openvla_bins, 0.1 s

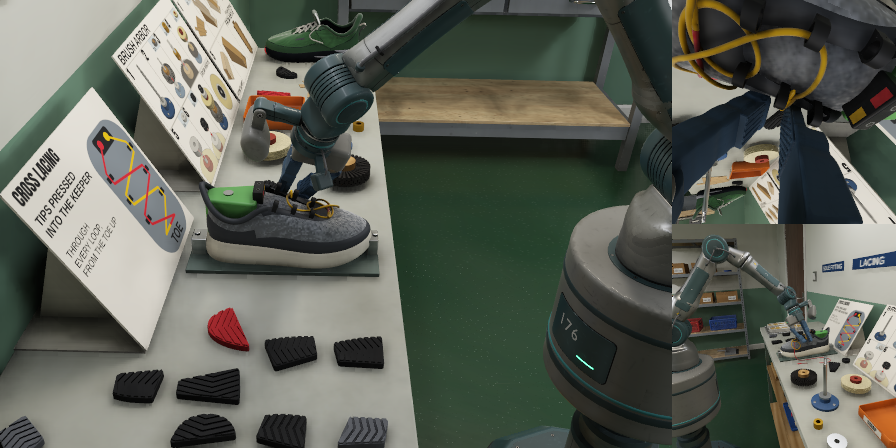R -81 -60 1114, -34 49 80, -94 -22 -26, 15. Base. Camera 1502, 2 -84 -54

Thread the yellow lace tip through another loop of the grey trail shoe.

129 128 127 128 128 128 43 128 128 128
